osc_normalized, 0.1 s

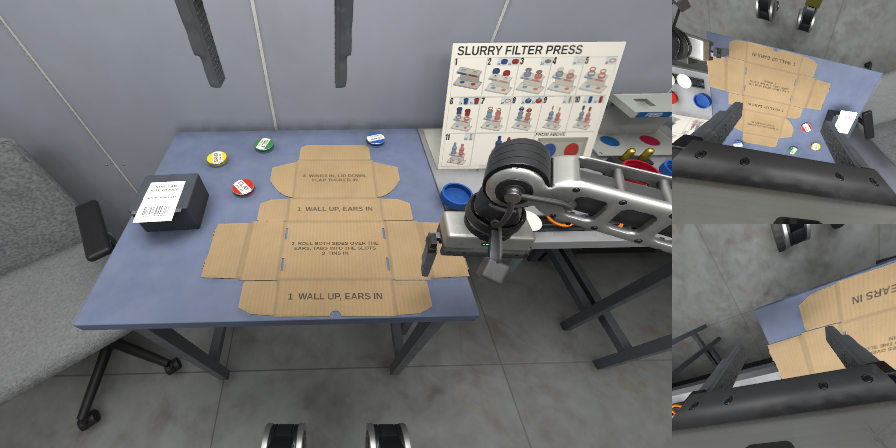R 350 -213 94, -3 -5 -100, 8 100 -5, 110. L 399 57 395, 0 0 -100, 0 100 0, 110. Base. Head 0 52. Camera 115 0 519, 62 0 -79, 0 -100 0

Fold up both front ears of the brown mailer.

[0.001, 0.019, -0.010, -0.017, -0.005, 0.043, -1.00, 0.000, 0.000, 0.000, 0.000, 0.000, 0.000, -1.00, 0.000, 0.000, 0.000, 0.000, 0.000]
